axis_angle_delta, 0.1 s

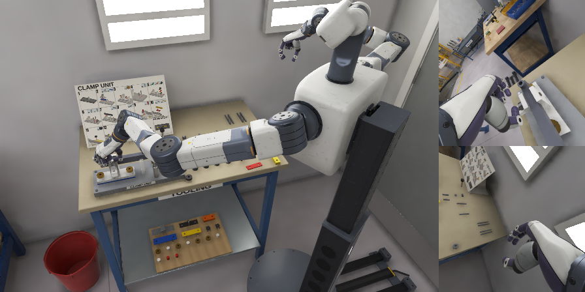R 450 -400 386, 0 -1 -100, 99 17 0, 36, tips 15 21 124, 24 72 125, 6 72 125, -10 40 66, -22 39 59. L 688 456 137, -2 2 -100, -50 -87 -1, 16, tips 20 -26 106, 17 -69 107, 6 -43 74, -10 -40 66, -21 -39 59. Base. Camera -262 879 1015, 51 -58 -63, -74 -67 2

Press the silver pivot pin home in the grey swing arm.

right position: 0.0 -0.1 0.0; gripper: 3.6; thumb: 0.0 -0.1 0.0; middle: 0.0 0.0 0.0; little: 0.0 0.0 0.0
left position: -2.4 -4.1 2.3; rotation: -0.09 0.13 -0.99 3.3; gripper: 1.4; thumb: -0.2 -0.1 0.0; index: 0.0 0.0 0.0; middle: 0.0 0.0 -0.1; ring: 0.0 0.0 0.0; little: 0.0 0.0 0.0
base: 0.0 0.0 0.0
